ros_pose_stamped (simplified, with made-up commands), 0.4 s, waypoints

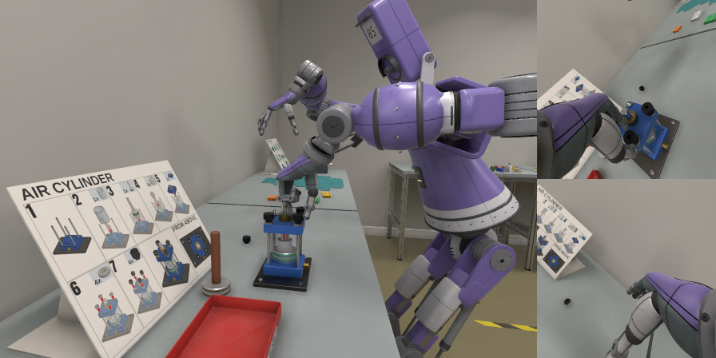R 496 -81 339, 0 0 -100, 100 0 0, 96, tips 15 -12 123, 21 106 124, 4 106 125, -13 107 122. L 454 325 166, -1 1 -100, -75 66 1, 16, tips 16 -25 124, 15 -69 126, 6 -43 73, -10 -40 65. Base. Camera 505 1025 350, 2 -99 -16, -100 -2 0
right_pose: {position: {x: 0.4960, y: -0.0806, z: 0.3391}, orientation: {x: -0.707, y: -0.707, z: 0.000, w: 0.000}}
right_gripper: {position: 0.0960}
right_thumb: {thumb_x: 0.0149, thumb_y: -0.0120, thumb_z: 0.1231}
right_index: {index_x: 0.0211, index_y: 0.1057, index_z: 0.1242}
right_middle: {middle_x: 0.0039, middle_y: 0.1063, middle_z: 0.1253}
right_ring: {ring_x: -0.0126, ring_y: 0.1067, ring_z: 0.1216}
left_pose: {position: {x: 0.4537, y: 0.3251, z: 0.1656}, orientation: {x: 0.414, y: -0.910, z: -0.006, w: 0.004}}
left_gripper: {position: 0.0158}
left_thumb: {thumb_x: 0.0155, thumb_y: -0.0252, thumb_z: 0.1240}
left_index: {index_x: 0.0149, index_y: -0.0690, index_z: 0.1256}
left_middle: {middle_x: 0.0060, middle_y: -0.0430, middle_z: 0.0733}
left_ring: {ring_x: -0.0104, ring_y: -0.0401, ring_z: 0.0654}
base: {forward: 0.0000, left: 0.0000, turn_left: 0.000}

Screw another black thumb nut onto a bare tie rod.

right_pose: {position: {x: 0.4960, y: -0.0805, z: 0.3392}, orientation: {x: -0.707, y: -0.707, z: 0.000, w: 0.000}}
left_pose: {position: {x: 0.4536, y: 0.3237, z: 0.1652}, orientation: {x: 0.702, y: -0.712, z: -0.004, w: 0.003}}
left_gripper: {position: 0.0161}
left_thumb: {thumb_x: 0.0153, thumb_y: -0.0250, thumb_z: 0.1240}
left_index: {index_x: 0.0147, index_y: -0.0687, index_z: 0.1255}
left_middle: {middle_x: 0.0060, middle_y: -0.0437, middle_z: 0.0739}
left_ring: {ring_x: -0.0104, ring_y: -0.0401, ring_z: 0.0655}
base: {forward: -0.0001, left: 0.0001, turn_left: 0.000}
